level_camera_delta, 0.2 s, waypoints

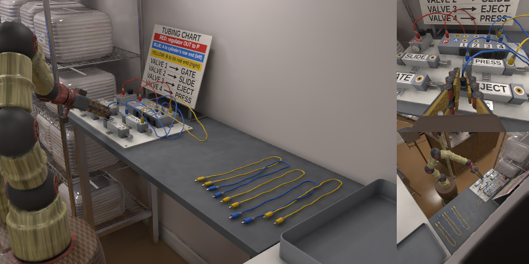R -363 558 1525, 56 53 64, 75 1 -66, 11. Camera 635, 0 39 92, 100 0 0

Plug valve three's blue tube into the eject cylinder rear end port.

R500505499498500501495
